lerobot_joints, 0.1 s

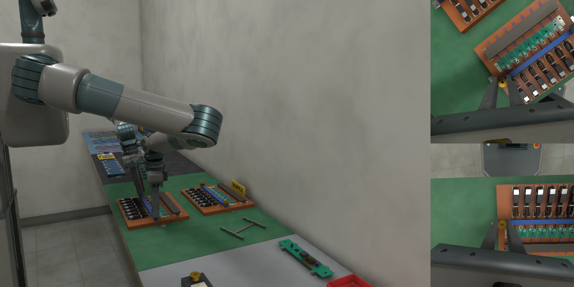R joints 75 24 -114 123 -118 74 -66, 400 -75 46, 0 -1 -100, 13 99 -1, 23. L joints 57 46 -99 136 -140 81 69, 393 167 48, 18 -9 -98, -44 -90 0, 23. Torso joints 814. Base. Camera 153 -1203 565, 38 90 -22, 92 -39 1
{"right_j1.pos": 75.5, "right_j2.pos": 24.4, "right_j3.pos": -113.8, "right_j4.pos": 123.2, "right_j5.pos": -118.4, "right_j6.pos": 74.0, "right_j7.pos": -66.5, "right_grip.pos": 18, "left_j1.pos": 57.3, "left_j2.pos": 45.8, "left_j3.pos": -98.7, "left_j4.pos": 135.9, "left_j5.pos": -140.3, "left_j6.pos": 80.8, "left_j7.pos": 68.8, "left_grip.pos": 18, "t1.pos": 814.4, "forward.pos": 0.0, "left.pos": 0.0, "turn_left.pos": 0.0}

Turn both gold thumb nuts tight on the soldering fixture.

{"right_j1.pos": 70.5, "right_j2.pos": 25.9, "right_j3.pos": -108.0, "right_j4.pos": 123.1, "right_j5.pos": -119.6, "right_j6.pos": 79.0, "right_j7.pos": -37.1, "right_grip.pos": 0, "left_j1.pos": 64.8, "left_j2.pos": 47.6, "left_j3.pos": -106.0, "left_j4.pos": 133.6, "left_j5.pos": -134.2, "left_j6.pos": 68.6, "left_j7.pos": 35.4, "left_grip.pos": 0, "t1.pos": 814.8, "forward.pos": -0.1, "left.pos": 0.0, "turn_left.pos": 0.0}
